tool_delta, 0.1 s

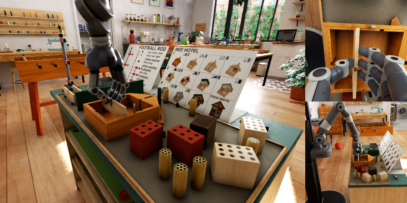R -152 197 548, 3 99 10, 77 -9 63, 5, tips 0 -15 176, 30 12 178, 0 13 178, -30 13 178. Camera 309, 0 36 93, 100 0 0

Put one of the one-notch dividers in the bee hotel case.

R499498518500500500495t500504499i500498499m500499499r500497499
